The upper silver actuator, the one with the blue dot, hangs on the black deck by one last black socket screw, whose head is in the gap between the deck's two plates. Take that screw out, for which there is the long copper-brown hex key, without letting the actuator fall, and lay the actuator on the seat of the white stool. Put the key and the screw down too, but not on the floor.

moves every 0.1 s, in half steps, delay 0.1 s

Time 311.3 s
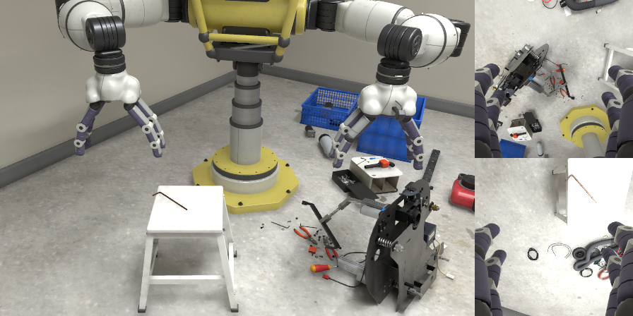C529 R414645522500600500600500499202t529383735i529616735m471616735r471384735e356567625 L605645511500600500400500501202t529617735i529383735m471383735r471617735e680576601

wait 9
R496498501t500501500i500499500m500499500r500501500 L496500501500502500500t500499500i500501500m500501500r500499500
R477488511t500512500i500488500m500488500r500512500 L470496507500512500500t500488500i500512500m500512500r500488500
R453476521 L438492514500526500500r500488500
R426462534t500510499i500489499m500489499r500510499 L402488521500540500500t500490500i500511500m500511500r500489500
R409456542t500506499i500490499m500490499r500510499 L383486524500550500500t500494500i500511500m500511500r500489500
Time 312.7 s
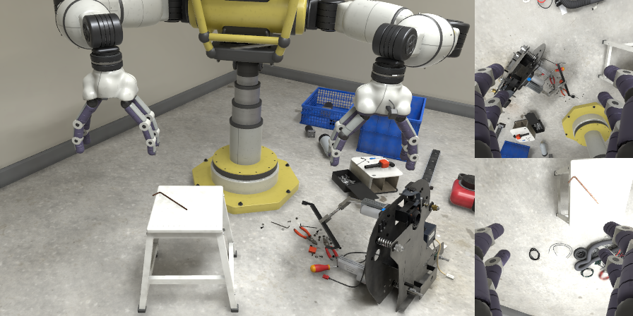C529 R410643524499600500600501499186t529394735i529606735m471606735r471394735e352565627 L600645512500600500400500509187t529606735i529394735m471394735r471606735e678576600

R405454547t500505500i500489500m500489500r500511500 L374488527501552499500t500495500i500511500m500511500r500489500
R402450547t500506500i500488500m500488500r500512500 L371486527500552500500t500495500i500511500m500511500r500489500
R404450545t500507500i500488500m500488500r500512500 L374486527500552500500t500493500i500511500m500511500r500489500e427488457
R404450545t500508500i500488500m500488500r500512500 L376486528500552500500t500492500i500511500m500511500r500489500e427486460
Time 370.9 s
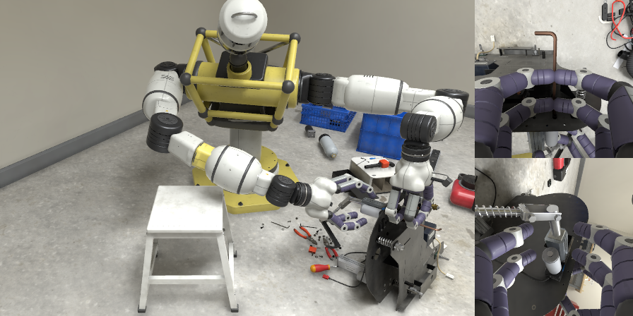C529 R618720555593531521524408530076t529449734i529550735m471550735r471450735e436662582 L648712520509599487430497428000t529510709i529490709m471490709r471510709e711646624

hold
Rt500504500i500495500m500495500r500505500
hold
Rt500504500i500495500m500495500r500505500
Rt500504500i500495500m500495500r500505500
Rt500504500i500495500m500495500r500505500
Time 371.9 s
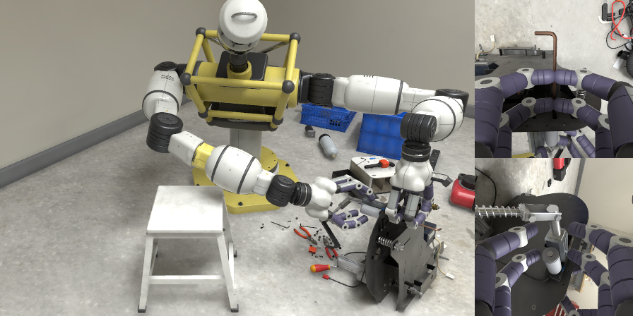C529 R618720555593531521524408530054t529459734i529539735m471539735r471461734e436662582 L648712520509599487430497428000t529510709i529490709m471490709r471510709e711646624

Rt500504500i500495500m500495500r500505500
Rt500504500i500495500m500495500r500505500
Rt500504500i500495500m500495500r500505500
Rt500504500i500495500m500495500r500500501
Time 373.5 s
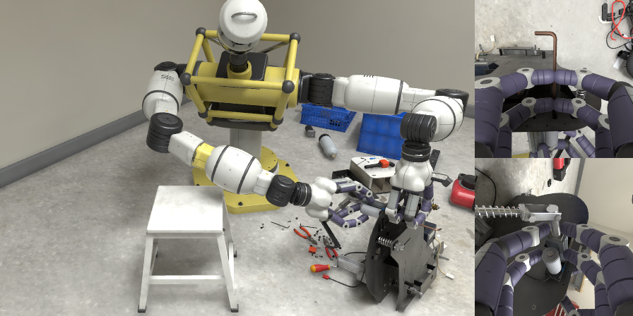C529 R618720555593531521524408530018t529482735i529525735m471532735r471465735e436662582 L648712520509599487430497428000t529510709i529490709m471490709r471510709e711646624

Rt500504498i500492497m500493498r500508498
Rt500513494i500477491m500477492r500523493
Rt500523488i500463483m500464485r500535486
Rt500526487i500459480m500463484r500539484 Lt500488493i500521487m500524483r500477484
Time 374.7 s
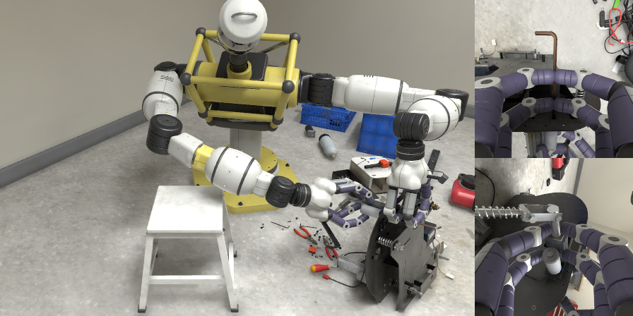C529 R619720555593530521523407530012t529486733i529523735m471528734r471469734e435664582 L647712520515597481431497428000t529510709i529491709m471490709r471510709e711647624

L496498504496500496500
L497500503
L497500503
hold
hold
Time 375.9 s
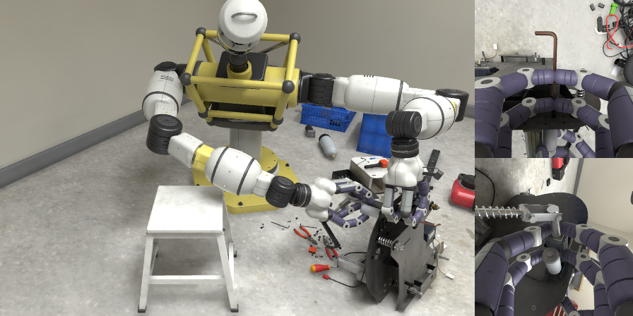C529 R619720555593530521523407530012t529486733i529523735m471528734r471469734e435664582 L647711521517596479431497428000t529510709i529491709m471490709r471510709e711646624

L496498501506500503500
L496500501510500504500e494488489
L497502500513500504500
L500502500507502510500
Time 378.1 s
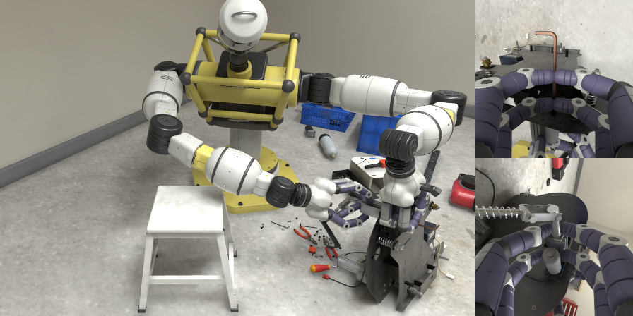C529 R619720555593530521523407530012t529486733i529523735m471528734r471469734e436664583 L647712522534593515439534428000t529510709i529491710m471490709r471510709e695640598

hold
hold
L497502503500500497500t500490493i500517489m500517489r500483489
L497502503503500494500t500496498i500506497m500506497r500494497e493486493
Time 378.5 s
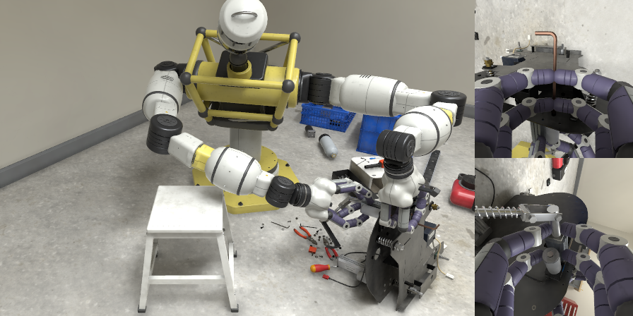C529 R619720555593530521523407530012t529486733i529523735m471528734r471469734e436664583 L647712521535593514439534428000t529510709i529491710m471490709r471510709e695640598

Lt500501500i500499500m500499500r500501500
Lt500503500i500497500m500497500r500503500
L499502504500500500500t500505500i500494500m500495500r500505500
Lt500510501i500489501m500490501r500510501
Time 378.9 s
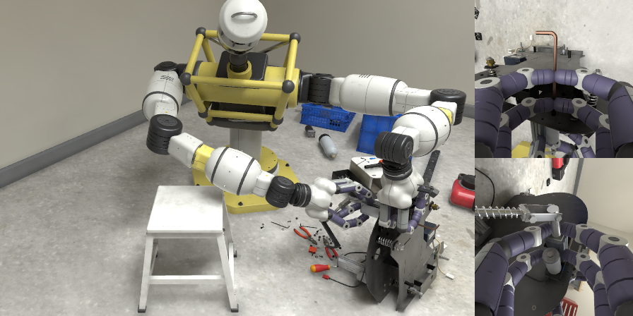C529 R619720555593530521523407530012t529486733i529523735m471528734r471469734e435664582 L646712522537592516440536429000t529513709i529489710m471489709r471512709e694638597

Lt500507501i500492501r500508501
Lm500495501r500505501
L501500499
L508502494499500501500
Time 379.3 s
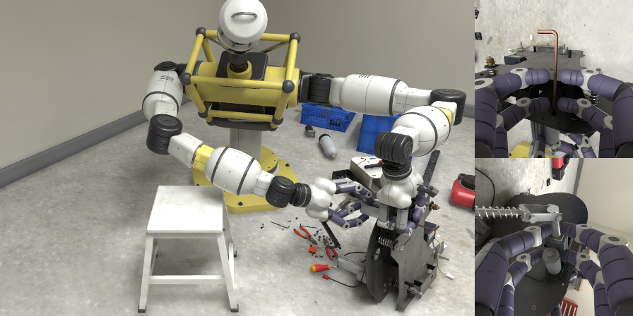C529 R619720555593530521523407530012t529486733i529523735m471528734r471469734e436664582 L646712522537592516440536429015t529521710i529480711m471480710r471520710e694638597

L517504486496502507500
L527502479490502513500
L530498476483504517500
L531496475473506524500
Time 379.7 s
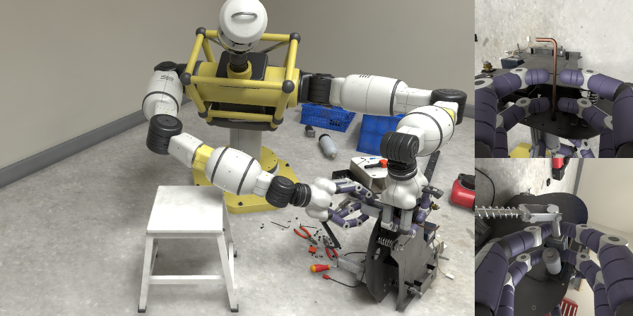C529 R619720555593530521523407530012t529486733i529523735m471528734r471469734e435664582 L649713519533594513438532429015t529521710i529480711m471480710r471520710e696639600

L527498479466508531500
L523498486460508540500
Rt500523489i500458479 L516498493456510544500
L510498499453510547500
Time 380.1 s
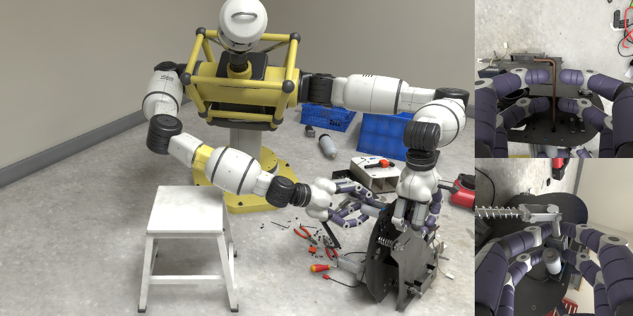C529 R619720555593530521523407530012t529486733i529523735m471528734r471469734e435664582 L654713513510599488430499428015t529521710i529480711m471480710r471521710e712645625

L506498503453510547500
L503500506452510548500
L503500506449510551500
L503502506448512552500e527542671
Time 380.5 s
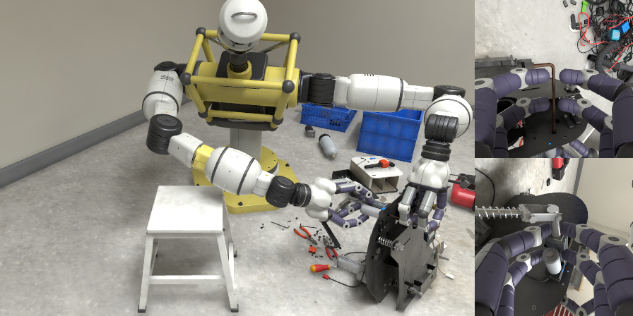C529 R619720555593530521523407530012t529486733i529523735m471528734r471469734e435664582 L653712512483591462431462438015t529521710i529480711m471480710r471521710e720651648

L504500504449510551500
L504500504453510547500
L504500504458508542500e498546592
L506502503462506538500
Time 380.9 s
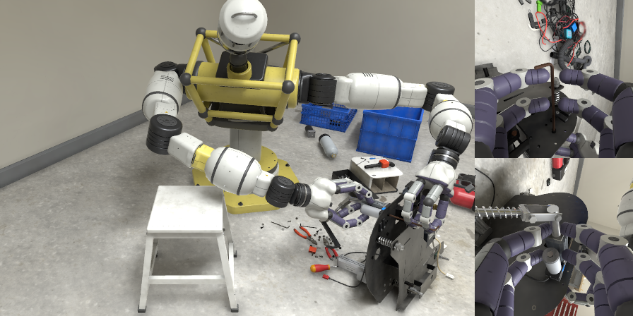C529 R619720555593530521523407530012t529485733i529523735m471528734r471469734e435664582 L652711511452561437448422465015t529521710i529480711m471480710r471521710e723660680

L504504501466506534500
L503500500469506531500e489572534
L501502501472506531500e487572521
L500502500473506530500e486572514
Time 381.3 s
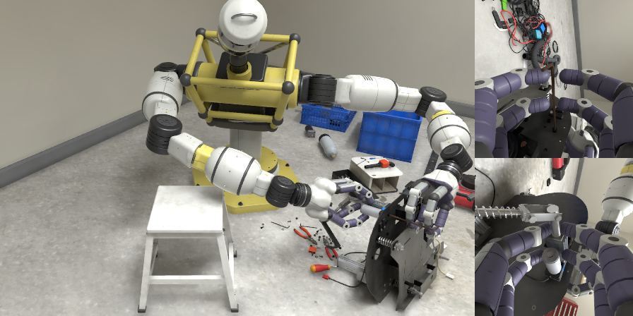C529 R619720555593530521523408530012t529485733i529523735m471528734r471469734e436664583 L652710511438532429466407487015t529521710i529480711m471480710r471521710e721673688

Ri500459478m499465485 L501508501476506524500e483578508
L500500500483504517500e487554504
hold
hold
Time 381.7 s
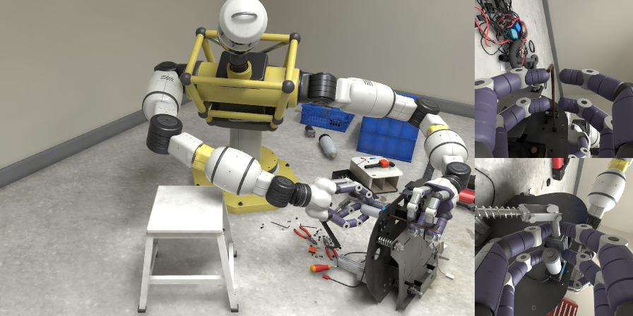C529 R619720555593530521523407530012t529485733i529523735m471528734r471469734e435664582 L652710511432513428479402501015t529521710i529480711m471480710r471521710e719683689

hold
hold
L500500500500498500500
Lt500493500i500505500m500505500r500495500
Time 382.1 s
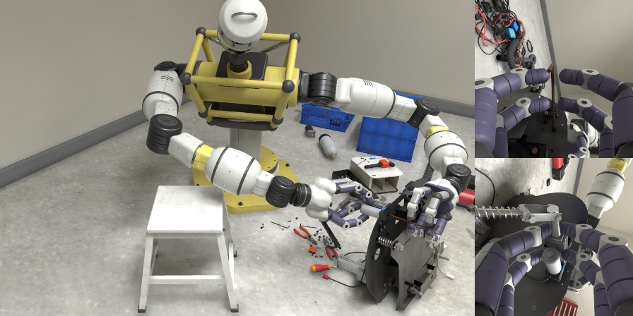C529 R619720555593530521523407530012t529485733i529523735m471528734r471469734e436664582 L652710511432512428480402502015t529521710i529480711m471480710r471521710e718684689

hold
Li500505500m500505500r500495500
Lt500496500i500505500m500505500r500495500
Lt500497500i500505500m500505500r500495500
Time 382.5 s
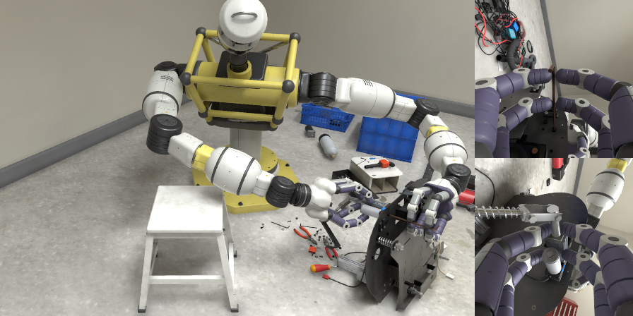C529 R619720555593530521523407530012t529485733i529523735m471528734r471469734e436664582 L652710511432512427480402502003t529514710i529485711m471485710r471515710e718684689

Lt500502500i500500499m500505500r500499500
Lt500499498i500505496m500504497r500496497
Lt500492494i500514491m500512492r500487492
Lt500485491i500522487m500520486r500478486
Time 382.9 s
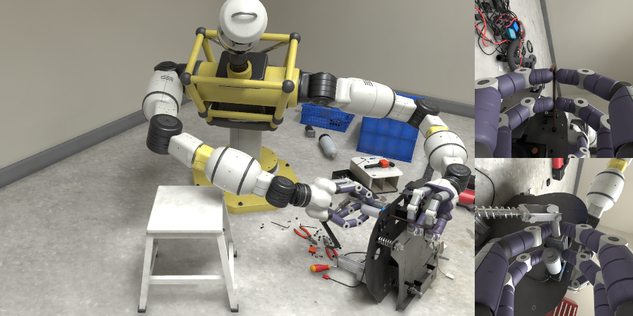C529 R619720555593530521523407530012t529485733i529523735m471528734r471469734e436664582 L652710511432512427480402502000t529513710i529487710m471488710r471514711e718684689

Lt500484490i500523486m500522485r500475484
Lt500488492i500521486m500519488r500479487
Lt500489493i500520488m500519489r500481489
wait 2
L499498504510496490500e506474506
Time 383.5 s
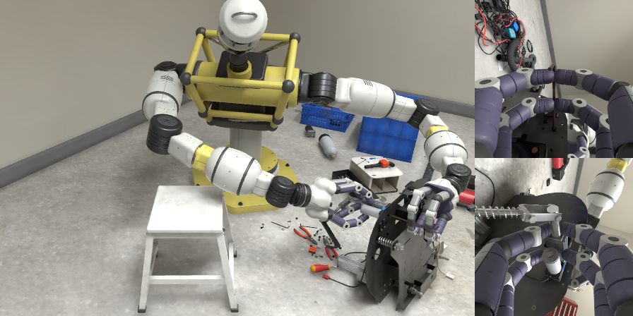C529 R619720555593530521523407530012t529485733i529523735m471528734r471469734e436664582 L652710511432512428480402502000t529511709i529489709m471490709r471511709e719683689

L500496508518494482500e513442510
L497492508523494475500e516424501
L496496507525494475500t500488492i500520486m500519486e516418493
L494496506525496475500i500521486m500520486r500480487e513426482
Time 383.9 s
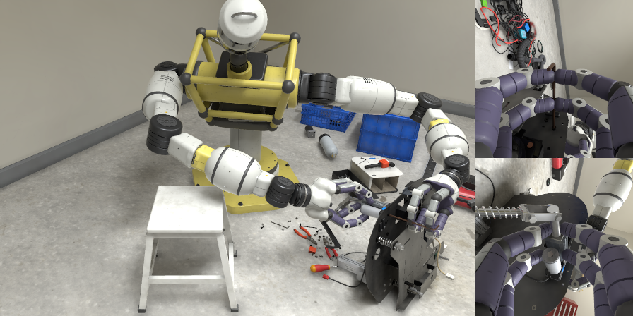C529 R619720555593529521522407530012t529485733i529523735m471528734r471469734e435664582 L653710512437529428469406489000t529511709i529490709m471490709r471511709e721671689

Rt501523489i499458477m499465485r499538484 L493498504525496475500e511442475
L492496503527496473500t500487491i500522485m500521485r500479486e506452466
L490496504534496466500e504448448
L489496503540494460500
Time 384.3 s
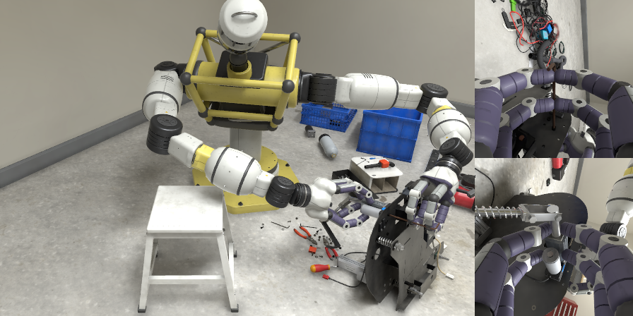C529 R619720555593530521523407530012t530485733i529523735m471528734r471469734e436664582 L653710512447552433454416471000t530511709i529490709m471490709r471511709e723660683

L490498501545492458500
L489496500548492455500r500478485
L489498500550490451500
L489498500550490451500
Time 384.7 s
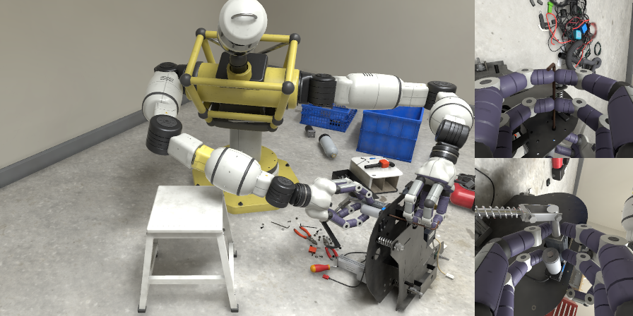C529 R619720555593529521522407530012t530485733i529523735m471528734r471469734e435665582 L653711513470582451436445446000t530511709i529490709m471490709r471511709e722652658

L489498500547490453500e459468326
L489500497547492453500e444466325
L487500499545492452500e434458332
L489502497547492451500e420462332
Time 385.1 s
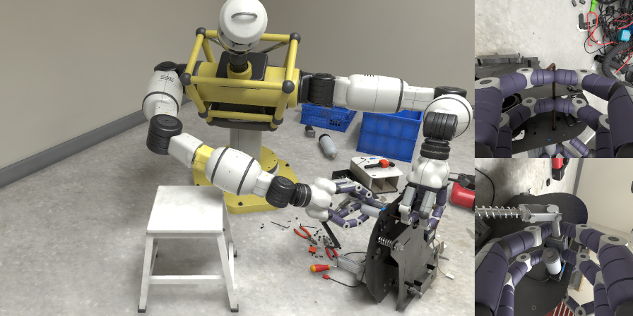C529 R619720555593530521523407530012t530485733i529523735m471528734r471469734e436664582 L654711513496597475430480431000t530511709i529490709m471490709r471511709e716648635

L490500499548490452500e410460342
L490502499545490452500
L489502500537492458500
L489502500531496463500e420468405
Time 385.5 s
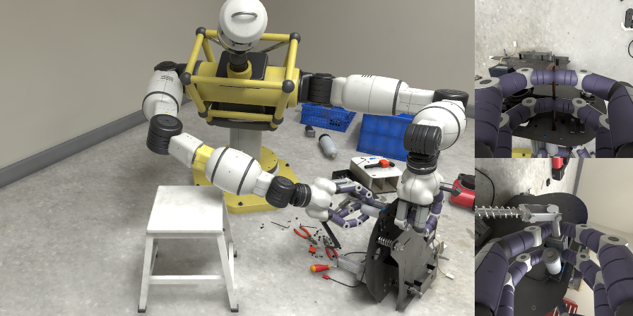C529 R619720555593530521523407530012t530485733i529523735m471528734r471469734e436664583 L655711514529595511437528428000t530511709i529490709m471490709r471511709e695640599

L490504501528496469500e422442422
L490504501527496470500e417418431
R500498500 L492502503523496472500e415420438
L492500503518496473500e418432446
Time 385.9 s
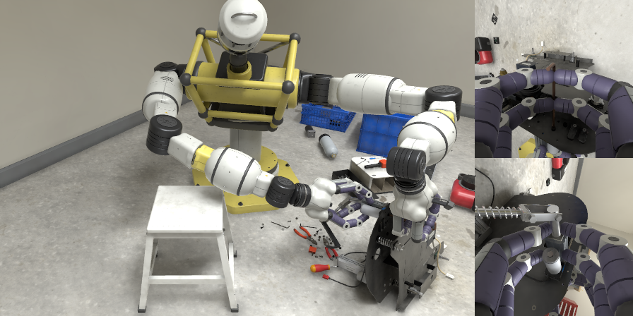C529 R619720555593529521522407530012t530485733i529523735m471528734r471469734e435664582 L655711514546583532447554435000t530511709i529489709m471490709r471511709e679627584

L493500504511498480500e443456466
hold
R499498499 L493500504
hold
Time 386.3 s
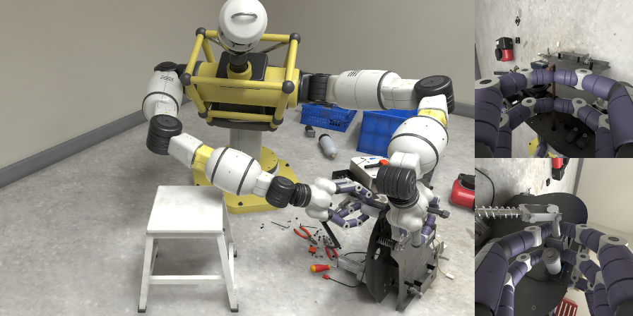C529 R619720555593530521523407530012t530485733i529523735m471528734r471469734e436664582 L655710514553575539455564438000t530511709i529489709m471490709r471511709e671621579

L496502504t500490494i500517490m500517490r500483490
L496502504500500497500t500497498i500506497m500506497r500494497
L496502504501500496500t500501500i500499500m500499500r500501500e489490494
Lt500503500i500497500m500497500r500503500e487488493
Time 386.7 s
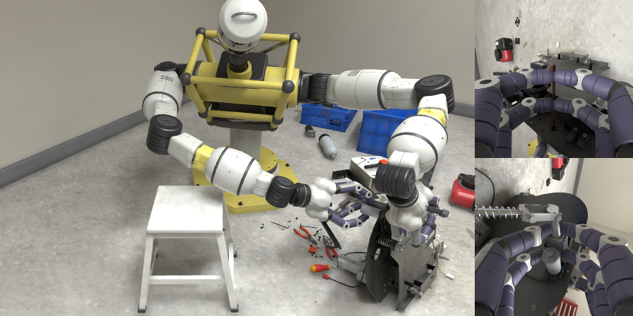C529 R619720555593529521523407530012t530485733i529523735m471528734r471469734e435664582 L655710514553575539455565438000t530511709i529490710m471490709r471511709e670621579

Lt500505500i500495500m500495500r500506500
L499500501t500507501i500492501m500491501r500509501
Ri499457476m499465486 Lt500506501r500506501
hold
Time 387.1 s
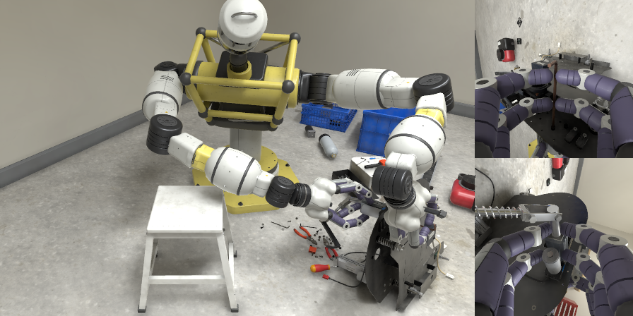C529 R619720555593530521523407530012t530485733i529523735m471528734r471469734e436664582 L654710515555574539456565439009t530518710i529483710m471483710r471518710e670620579

L501502501496502504500i500498500
L506506503483504517500
L511508506469506531500
L513502504460508540500
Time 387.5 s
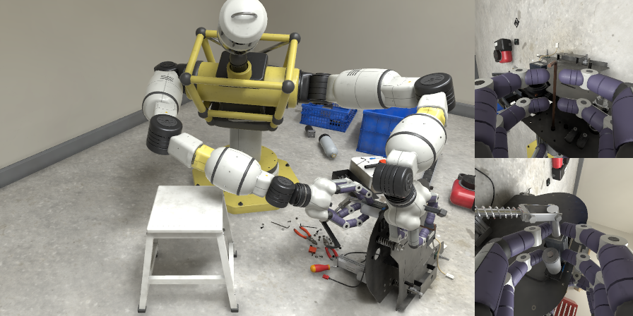C529 R619720555593529521522407530012t530485733i529523735m471528734r471469734e435664582 L655712515550580533450558435014t530520710i529480711m471480710r471520710e679620586

L507500501459508544500
R500498500 L504498501459508544500
L506500503459508544500e606552632
L506500503458508542500
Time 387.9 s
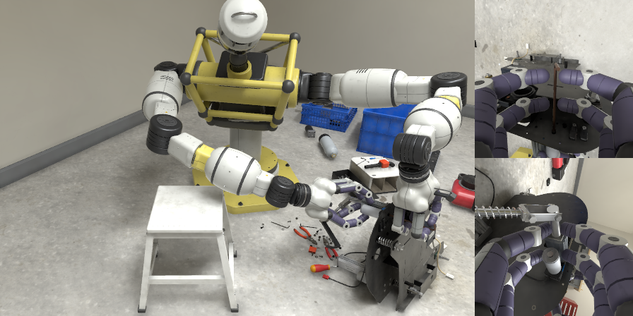C529 R619720555593529521523407530012t530485733i529523735m471528734r471469734e435664582 L655712514530595509436527428014t530520710i529480711m471480710r471520710e696625604

L503498503458508542500
R499500499 L503500503460508542500
L503502503460510542500
L503502503460510542500
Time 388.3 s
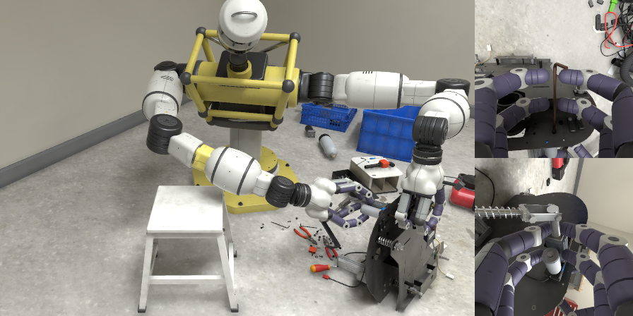C529 R619720555593530521523407530012t530485733i529523735m471528734r471469734e435664583 L654712513503598480430488430014t530520710i529480711m471480710r471520710e713639630

L503502503458510545500
L503502503455510545500e530586651
L506502503452510548500
L507502504450510549500
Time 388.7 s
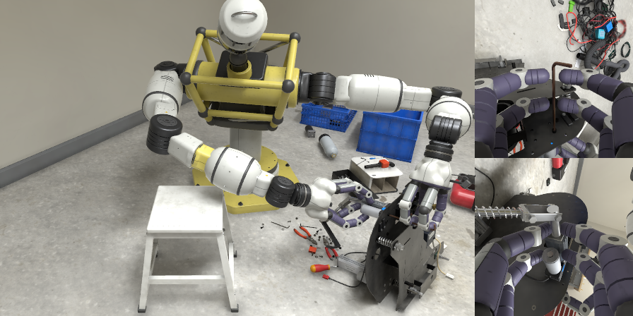C529 R619720555593529521523407530012t530485733i529523735m471528734r471469734e435664583 L653712512474585455434450444014t530520710i529480711m471480710r471520710e721656657

L507502504448510552500
L508500503450508549500
L510502501456508544500
L506502500460508540500e479590549
